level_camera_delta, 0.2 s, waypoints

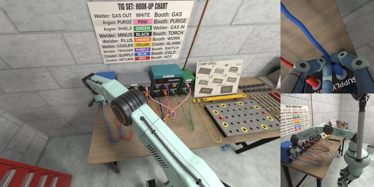R -285 614 495, -3 98 17, -61 -15 78, 2, tips 0 -4 147, 13 8 147, -7 4 144. Base. Head -8 46. Camera 685, 0 72 69, 100 0 0

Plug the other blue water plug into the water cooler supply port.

R500500502500500500513t500523485i472484479m521488484 B500500500
